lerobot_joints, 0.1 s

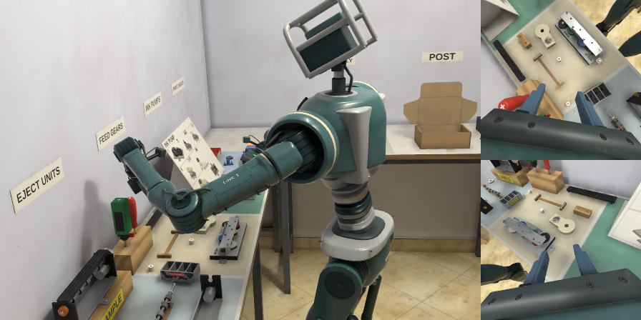R joints 38 59 -54 115 -99 45 -25, 444 -135 132, 31 67 -68, 91 -41 1, 48. L joints 57 49 -43 86 -90 98 -90, 500 264 207, -3 -42 -91, -87 46 -19, 59. Torso joints 486. Base. Camera -424 1265 780, 50 -80 -32, -86 -51 -6
{"right_j1.pos": 37.8, "right_j2.pos": 58.8, "right_j3.pos": -54.1, "right_j4.pos": 115.2, "right_j5.pos": -99.2, "right_j6.pos": 45.4, "right_j7.pos": -24.9, "right_grip.pos": 43, "left_j1.pos": 57.1, "left_j2.pos": 48.9, "left_j3.pos": -42.5, "left_j4.pos": 86.5, "left_j5.pos": -90.2, "left_j6.pos": 98.4, "left_j7.pos": -89.7, "left_grip.pos": 54, "t1.pos": 485.9, "forward.pos": 0.0, "left.pos": 0.0, "turn_left.pos": 0.0}

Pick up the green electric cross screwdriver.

{"right_j1.pos": 36.6, "right_j2.pos": 59.7, "right_j3.pos": -53.2, "right_j4.pos": 114.6, "right_j5.pos": -97.0, "right_j6.pos": 43.1, "right_j7.pos": -26.8, "right_grip.pos": 46, "left_j1.pos": 62.4, "left_j2.pos": 47.7, "left_j3.pos": -45.2, "left_j4.pos": 81.9, "left_j5.pos": -93.3, "left_j6.pos": 103.6, "left_j7.pos": -100.2, "left_grip.pos": 54, "t1.pos": 485.9, "forward.pos": 0.0, "left.pos": 0.0, "turn_left.pos": 0.0}
